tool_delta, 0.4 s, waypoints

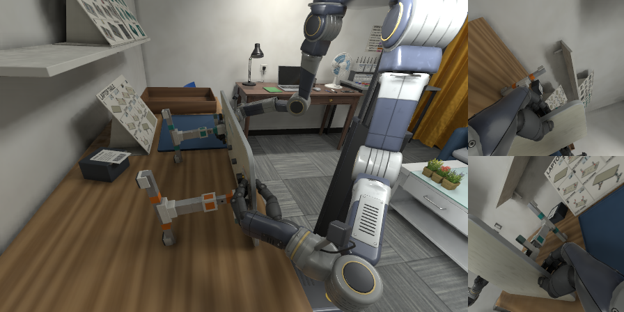R -13 387 854, 21 10 -97, -97 16 -19, 10, tips 15 34 124, 21 59 125, 3 59 126, -13 59 122, -28 55 109. L 52 285 364, -16 -21 97, 98 -15 13, 10, tips 15 -35 124, 20 -59 125, 3 -60 125, -12 -60 122, -28 -59 110. Base. Camera 1298, 3 51 86, 100 -5 0

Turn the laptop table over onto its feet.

R502499500500500500490t503529487i499483493m501489496r501495498l500501500 L502501500500500499490t503469486i499516494m501508496r500505498l500502499 B500500500
